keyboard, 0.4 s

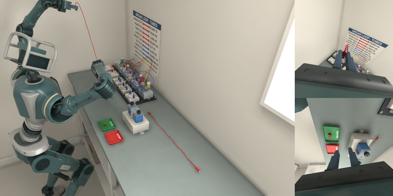R -221 800 1210, 30 91 -28, 68 0 73, 29. L -461 349 1579, 55 34 77, 81 0 -58, 13. Base. Camera 973, 1 55 83, 100 -2 0

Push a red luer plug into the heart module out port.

L> x13
